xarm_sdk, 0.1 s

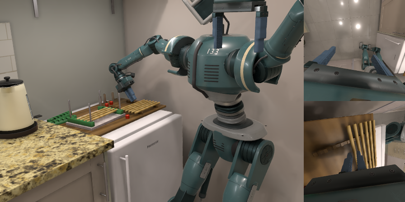R 73 -631 55, -20 55 -81, -27 76 59, 15. L 389 412 454, 0 0 -100, 0 -100 0, 110. Base. Camera 960 920 535, -53 -81 -27, -83 56 -4
right.set_servo_cartesian([72.9, -630.6, 55.2, 144.0, 0.1, -160.3])
right.set_gripper_position(112)
left.set_servo_cartesian([388.7, 412.3, 453.5, 180.0, 0.0, 0.0])
left.set_gripper_position(850)
base.move(0.0, 0.0, 0.0)

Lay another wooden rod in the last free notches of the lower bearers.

right.set_servo_cartesian([78.5, -625.6, 51.6, 144.0, 0.1, -160.3])
left.set_servo_cartesian([388.5, 412.1, 453.9, 180.0, 0.0, 0.0])
